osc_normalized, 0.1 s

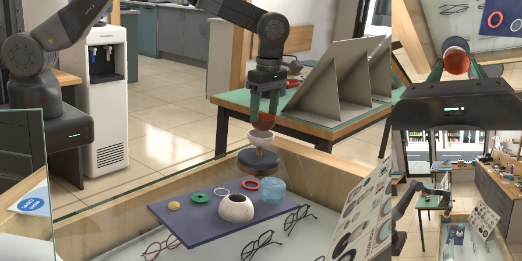R 573 409 942, 1 -1 -100, 0 -100 1, 66. Camera 1195 -416 1264, -69 64 -35, 67 74 4

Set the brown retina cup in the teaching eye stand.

[0.000, 0.003, -0.006, 0.000, 0.000, 0.000, -0.15]
